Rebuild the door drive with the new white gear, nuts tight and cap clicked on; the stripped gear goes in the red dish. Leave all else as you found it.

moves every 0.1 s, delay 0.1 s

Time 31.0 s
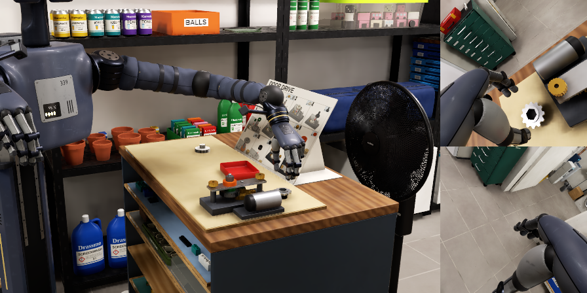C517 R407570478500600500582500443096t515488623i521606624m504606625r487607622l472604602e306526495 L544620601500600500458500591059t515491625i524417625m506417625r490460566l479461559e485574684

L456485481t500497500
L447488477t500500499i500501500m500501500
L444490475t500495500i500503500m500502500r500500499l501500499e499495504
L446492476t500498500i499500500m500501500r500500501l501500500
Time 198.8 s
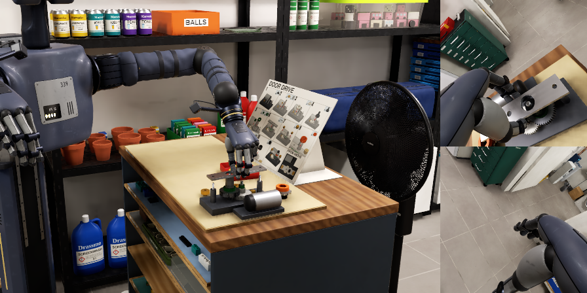C517 R407570478500600500582500443096t515488623i521606624m504606625r487607622l472604602e306526496 L512619586500600500457500590031t515477624i524431626m506431625r490458556l478459551e486555685

L500505500
L500505500
L499506500
L499506500
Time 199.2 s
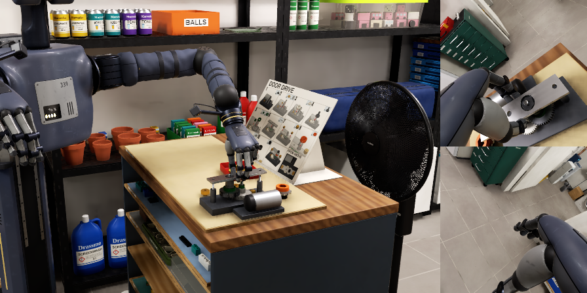C517 R407570478500600500582500443096t515488623i521606624m504606625r487607622l472604602e306526496 L512621586500600500457500590031t515477624i524431626m506431625r490458556l478459551e486556685

L500505500
L500505500
L500506501
L500506500
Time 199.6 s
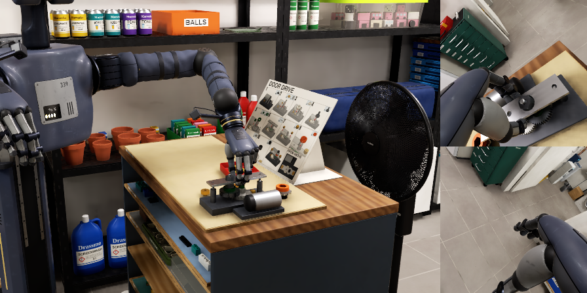C517 R407570478500600500582500443096t515488623i521606624m504606625r487607622l472604602e306526496 L512624586500600500457500590031t515477624i524431626m506431625r490458556l478459551e487557685

L500505500
L500505500
L500505500
L500504500
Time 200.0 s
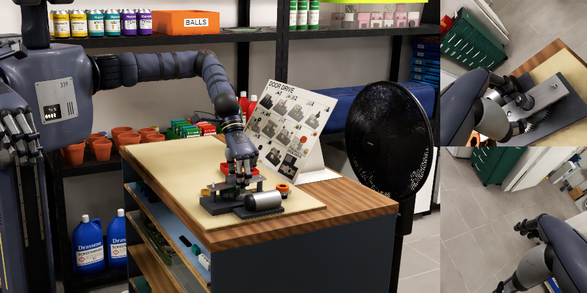C517 R407570478500600500582500443096t515488623i521606624m504606625r487607622l472604602e306526496 L512626586500600500457500590031t515477624i524431626m506431625r490458556l478459551e487558684

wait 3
L500500500t500491498i500505499m500504499
Lt500501500i500501500m500501500
Lt500501500i500498500m500499500
Lt500502500i500497500m500497500
Lt500503500i500496500m500496500
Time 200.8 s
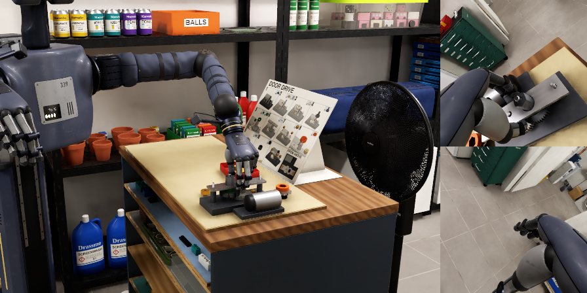C517 R406570478500600500582500443096t515488623i521606624m504606625r487607622l472604602e306526496 L512627586500600500457500590035t515480624i524429626m507429625r490458556l478459551e487558684

Lt500507500i500491500m500492500r500501502l500501502
Lm500493500r501503503l500501504
Lr500501506l500501503
Lt501501500r500500504l501501505
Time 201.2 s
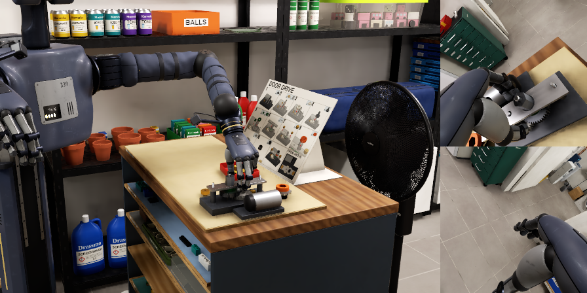C517 R407570478500600500582500443096t515488623i521606624m504606625r487607622l472604602e306526496 L512627586500600500457500590050t514486624i524421626m507421625r490460560l478460555e487558684

Lr500500503
L499495500r500500502l501501503
L499487500r500500502l500500502
L500478500r500500502
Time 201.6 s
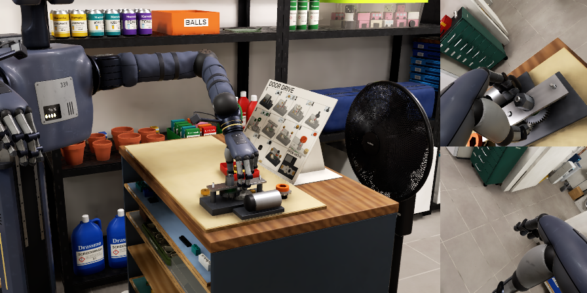C517 R407570478500600500582500443096t515488623i521606624m504606625r487607622l472604602e306526496 L512624586500600500457500590050t515486624i524420626m507421625r490460564l479461559e487558685

L500473500r500500502l500500501
L500472502499495500500
L500475506500488501500e496488508
L500484512500477501500t500495500i500506500m500505500
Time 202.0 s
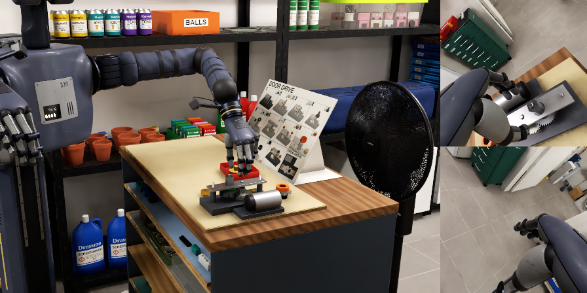C517 R407570478500600500582500443096t515488623i521606624m504606625r487607622l472604602e306526496 L512613587500600500450500586050t515486624i524420626m507421625r490460566l478461560e485554687

L500497517500465500500
L500508521500457500500t500495500m500505500
L500514522500454500500i500503499m500502499
L500518522500454500500t500492499i499505499m500504499r500500499l500500498e507503485
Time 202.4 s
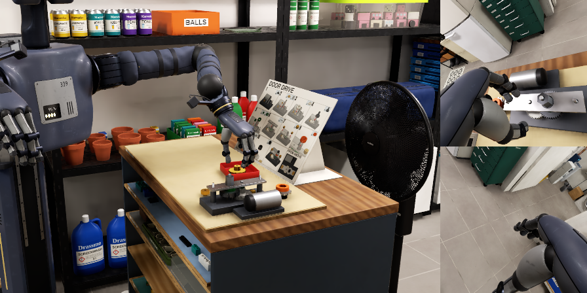C517 R406570478500600500582500443096t515488623i521606624m504606625r487607622l472604602e306526496 L512615596500600499410500544039t515481624i524427626m507427625r490460566l479461560e485555687

L500519522501454500500t500499500i500500499m499500500r500500501l501500500
L500521522501453500500i500498500r500500501
L500522522501453500500m500498501l500500501
L500523522501453500500e509510475
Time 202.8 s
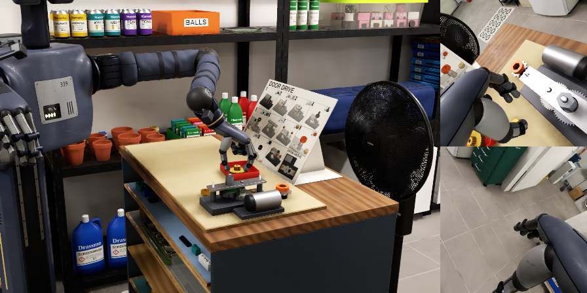C517 R406570478500600500582500443096t515488623i521606624m504606625r487607622l472604602e306526496 L512623605500600499403500476037t515479624i524427625m506427625r490460566l479461560e489558679

L499524522501453501500e508509476
L499523521501457501500
L500519517501465501500
L500513512501476500500
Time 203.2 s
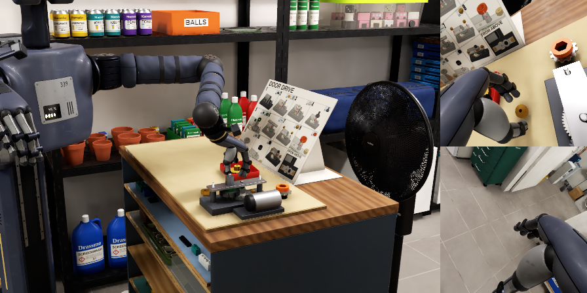C517 R407570478500600500582500443096t515488623i521606624m504606625r487607622l472604602e306526496 L512632614500600500435500424038t515479624i524426625m506426626r490460566l478461560e491563672

L499506505500488500500
hold
L500500500
hold
L500503501
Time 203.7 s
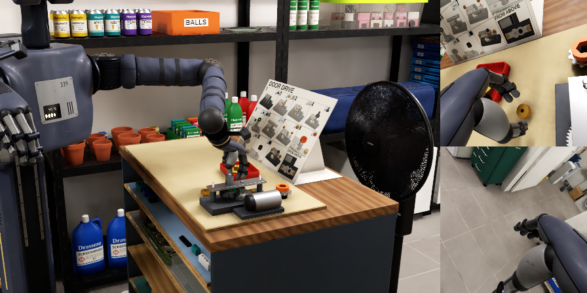C517 R406570478500600500582500443096t515488623i521606624m504606625r487607622l472604602e306526496 L512634615500600500444500417038t515479624i524426625m506426626r490460566l478461560e491564671

L500509501501501501500
L500513501
L500514501
L500511500
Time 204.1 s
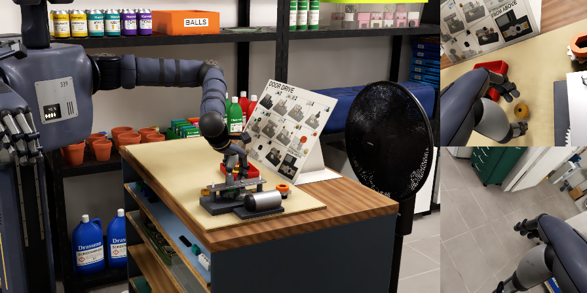C517 R407570478500600500582500443096t515488623i521606624m504606625r487607622l472604602e306526496 L512638616499600501443500418038t515479624i524426625m506426626r490460566l478461560e491566670

hold
L500501500
Lt500496500i500502500m500504500
Lt500488500i500511500m500512500
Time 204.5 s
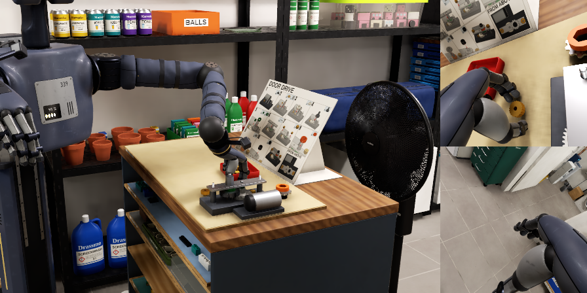C517 R407570478500600500582500443096t515488623i521606624m504606625r487607622l472604602e306526496 L512640616499600501443500418038t515479624i524426625m506426626r490460566l478461560e491567670

Lt500488500m500513500
Lt500495500i500510500m500506499
Lt500499499i500499500
Lt501490497i499503499m500505498r500500499l500500499
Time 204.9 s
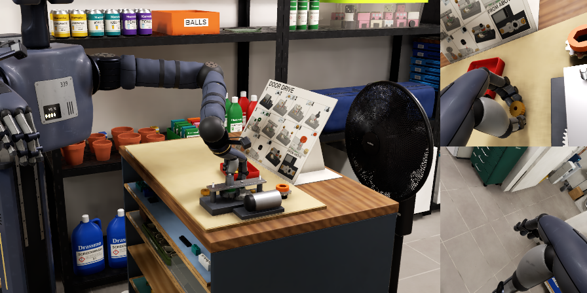C517 R406570478500600500582500443096t515488623i521606624m504606625r487607622l472604602e306526496 L512640616499600501443500418021t515472625i524436626m506436626r490460566l478461560e491567670

Lt502481494i499507498m499509497r500500497l501500497
Lt502475491i498511496m499512495
Lt502477492r500500497l501499497
Li498513496m500512495r500500497
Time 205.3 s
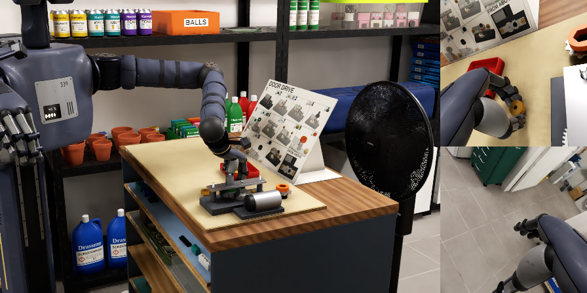C517 R407570478500600500582500443096t515488623i521606624m504606625r487607622l472604602e306526496 L512640616499600501443500418018t516469624i524435625m506437625r490460564l479461557e491567670

Lr500500497l500500498
Lt501477492r500500497l500500498
Lt501483495i499509497m500508497r500500497l500500498
L500499500t501484495m500507497r500499497l500499498
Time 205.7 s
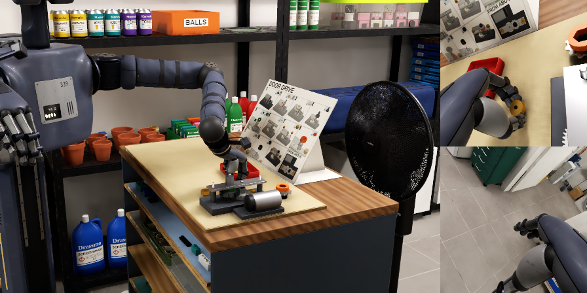C517 R407570478500600500582500443096t515488623i521606624m504606625r487607622l472604602e306526496 L512640616499600501443500418017t515469624i524436625m506438625r490460560l479460554e491567670

L500492500l500499498
L501484499l500499498
L506476491i498508498r499499499e502488494
L513471482e504485484
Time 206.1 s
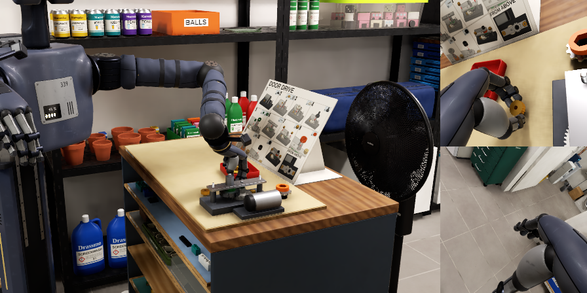C517 R407570478500600500582500443096t515488623i521606624m504606625r487607622l472604602e306526496 L512636615499600500443500418018t515470624i524436625m506438625r490459557l478459552e492564669

L520467473e506484476
L524465468r500499499l500499499e504477470
L524471467e503478467
L522480470
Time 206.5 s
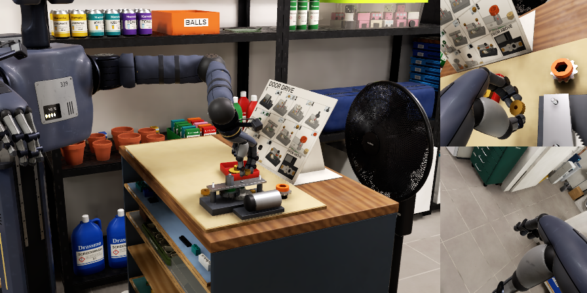C517 R407571478500600500582500443096t515488623i521606624m504606625r487607622l472604602e306526496 L521621603499600500443500418018t515470624i524436625m506438625r490458556l478458551e493555657

L517492476t501483495i498510497m500508497r500499499
L512501484t501480493i498511496m500509496
L507503492t501482494i499510497m500508497
Lt501484495i499509497m500507497
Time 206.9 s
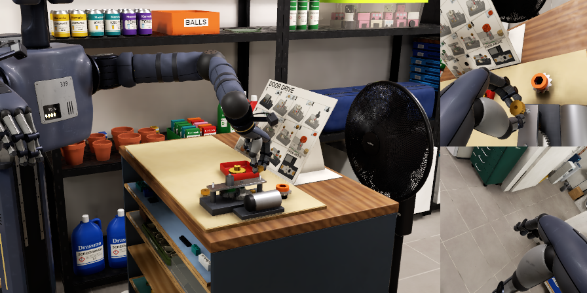C517 R407570478500600500582500443096t515488623i521606624m504606625r487607622l472604602e306526496 L528619594499600501443500418018t515470624i523436625m506438625r490457555l478458550e493555648

hold
hold
L500500500500500499500
L499501501
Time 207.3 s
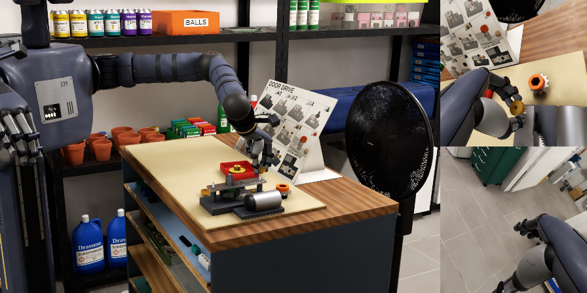C517 R406570478500600500582500443096t515488623i521606624m504606625r487607622l472604602e306526496 L528619594499600500443500418018t515470624i524436625m506438625r490457555l478458550e493555648

L499503502500500499500
L499504502
L499504501
L500505500
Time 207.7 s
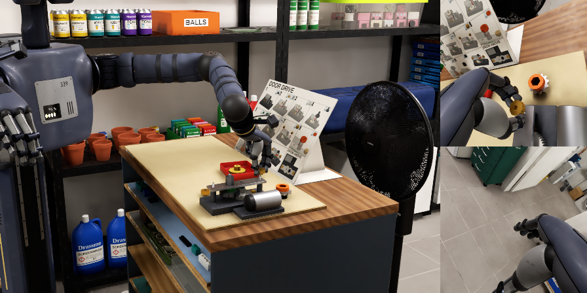C517 R407570478500600500582500443096t515488623i521606624m504606625r487607622l472604602e306526496 L528620594501600500443501418018t515470624i524436625m506438625r490457555l478458550e493556649

L500505500
L500505500
L500505500
hold
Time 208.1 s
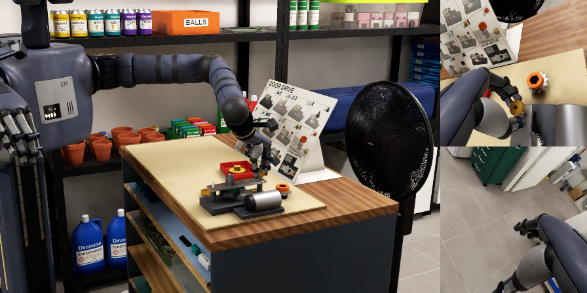C517 R407570478500600500582500443096t515488623i521606624m504606625r487607622l472604602e306526496 L528622594500600501443501418018t515470624i524436625m506438625r490457555l478458550e493557649

Lt503482494i498509497m500508497
Lt503483495
Lm500507497
L500500500499501500500m499508497
L500500500499508500500t502486496i499507498m500506498
L501500501500517500500t502488497m500505499
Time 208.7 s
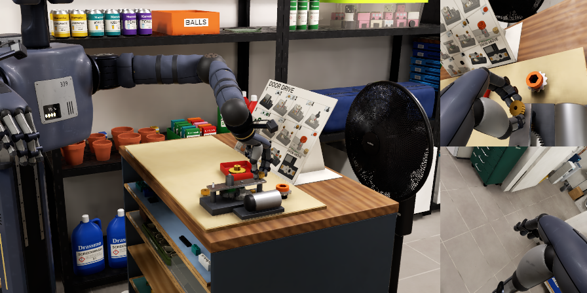C517 R406570478500600500582500443096t515488623i521606624m504606625r487607622l472604602e306526496 L528623594501600500441500419018t515470624i524436625m506438625r490457555l478458550e493557650

L501500501500531500500i499507498e499491524
L501501501500543500500t501489497i499506498m500504498
L501501501500550500500i499505499m500504498
L501501501501552500500e492497546
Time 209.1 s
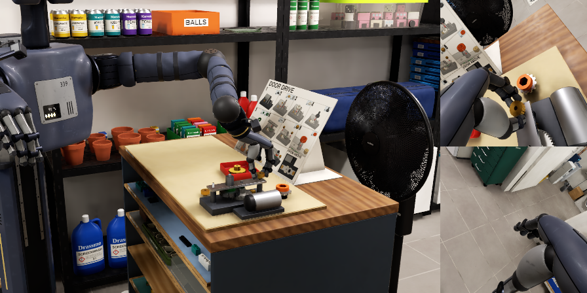C517 R406570478500600500582500443096t515488623i521606624m504606625r487607622l472604602e306526496 L528623594500600500409500458019t516471624i524436625m506438625r490457555l478458550e492555664

L501500501501553500500i499506499
L501501501500553500500t500487496
L501501501499550500500t500486496i499507498m500505498e487500537
L500501501500545500500
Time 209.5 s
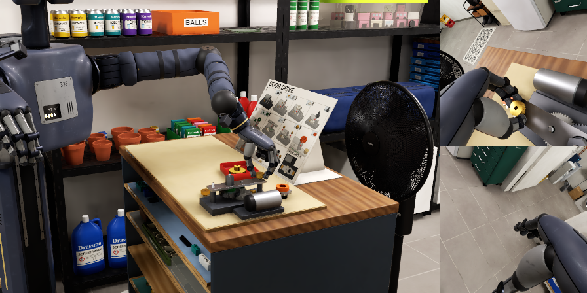C517 R406570478500600500582500443096t515488623i521606624m504606625r487607622l472604602e306526496 L528623595501600501406500535018t516470624i523436625m506438625r490457555l478458550e488554682

L500501500500540501500t499487497e493495515
L501501500500536501500
L501501501500533501500
L501501501500532500500
